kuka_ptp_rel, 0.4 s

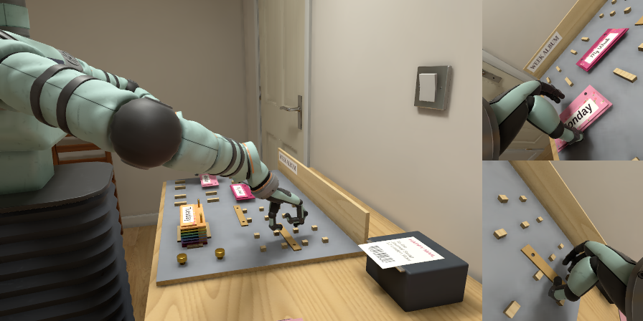R joints 58 53 -75 90 48 -64 91, 561 -238 35, 2 -6 -100, 100 -6 3, 16, tips 14 20 91, 14 59 92, 5 37 62. L joints 52 65 -74 114 46 -64 92, 467 224 55, 0 0 -100, -99 11 0, 67, tips 13 1 104, 18 -79 106, 4 -79 105. Torso joints 292. Base. Camera 271 -861 392, 27 92 -27, 96 -29 -4

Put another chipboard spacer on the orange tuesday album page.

R: PTP_REL {A1 -1.04, A2 -1.27, A3 -0.15, A4 -1.88, A5 -1.72, A6 1.36, A7 -0.15}
R: GRIP(15.6)
L: GRIP(67.6)
